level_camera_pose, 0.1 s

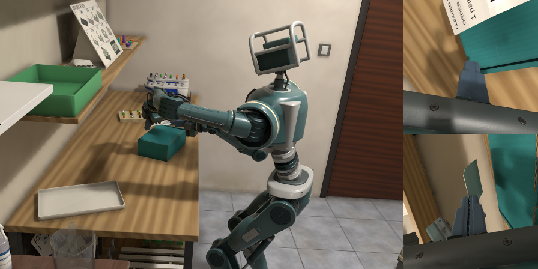R -92 676 1768, -94 11 33, 10 99 -5, 0. L -208 687 1716, -25 90 36, 53 44 -73, 0. Base. Camera 1630, 3 38 92, 100 -7 0
R477669692406511533510599495000 L448672679475590536553544427000 B500500500

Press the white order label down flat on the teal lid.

R477673692407514533512599493000 L449673681475590536553544427000
